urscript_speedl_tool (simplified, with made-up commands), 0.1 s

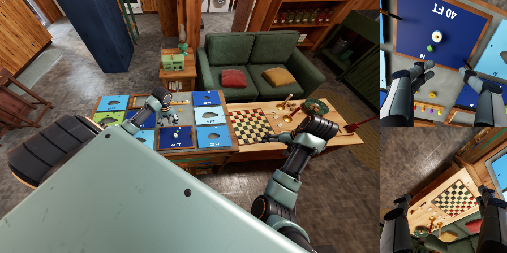R 427 580 242, 8 99 13, -85 0 53, 126, tips 0 -75 146, 12 74 147, -12 74 147. L -129 653 426, 0 100 0, -95 0 -32, 48, tips 0 39 146, 12 -25 147, -12 -26 147. Base. Head 32 58. Camera 757, 0 85 53, 100 0 0

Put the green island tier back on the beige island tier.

right: speedl(in_tool([0.000, 0.000, 0.000, 0.00, 0.00, 0.00]), a=5)
right: rq_move(0)
right: set_thumb([0.000, 0.000, 0.000])
right: set_index([0.000, 0.000, 0.000])
right: set_middle([0.000, 0.000, 0.000])
left: speedl(in_tool([0.102, -0.131, 0.039, 0.00, 0.00, 0.07]), a=5)
left: rq_move(190)
left: set_thumb([0.000, -0.038, 0.000])
left: set_index([0.000, 0.000, 0.000])
left: set_middle([0.000, 0.000, 0.000])
set_base([0.000, 0.000, 0.00])
set_head([0.00, 0.00])
